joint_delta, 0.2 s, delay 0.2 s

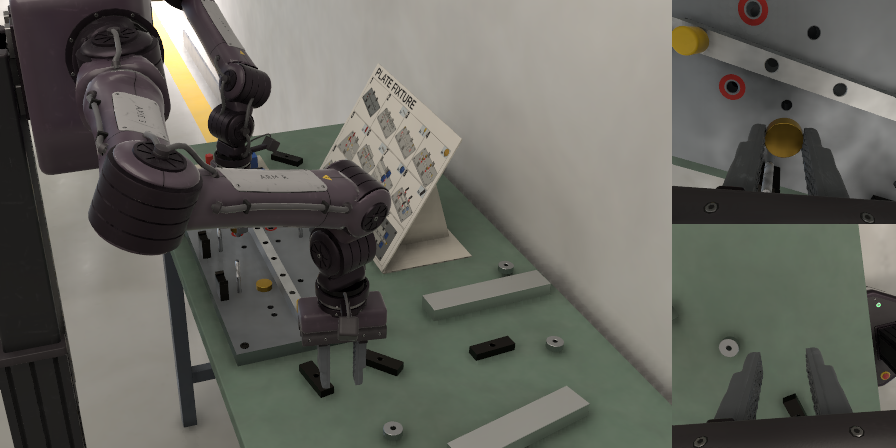R joints 95 97 -118 121 -71 -12 -149, 298 -413 166, 0 0 -100, -99 17 0, 34. L joints 73 50 -115 121 -61 -29 -9, 291 177 82, 0 0 -100, 25 -97 0, 28. Torso joints 917. Base. Camera -20 -1312 963, 28 82 -50, 95 -33 0

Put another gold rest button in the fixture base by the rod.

R500499500499500501499500 L493489499490504497499472 B500500500
